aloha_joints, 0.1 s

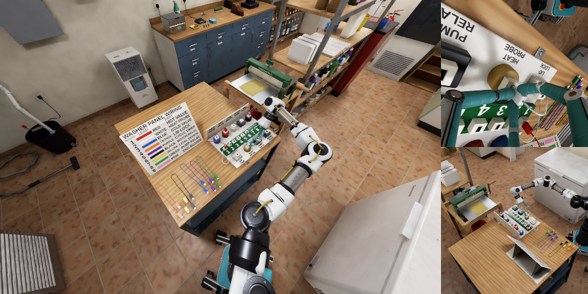R joints 89 126 -80 81 135 -98 -101, 180 -691 67, 32 53 -78, 39 68 62, 7, tips 0 -5 197, 11 5 199, -11 5 199. Torso joints 195. Base. Head -71 56. Camera 176 -76 902, 18 -53 -83, -95 -32 0
[1.558, 2.195, -1.394, 1.419, 2.353, -1.715, -1.755, 0.04, 0.000, -0.005, 0.197, 0.011, 0.005, 0.199, -0.011, 0.005, 0.199, 0.195, 0.000, 0.000, 0.000, -1.246, 0.975]

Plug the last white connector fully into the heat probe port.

[1.559, 2.192, -1.401, 1.421, 2.349, -1.708, -1.756, 0.03, 0.000, -0.003, 0.197, -0.012, -0.004, 0.190, 0.011, -0.004, 0.190, 0.195, 0.000, 0.000, 0.000, -1.246, 0.975]
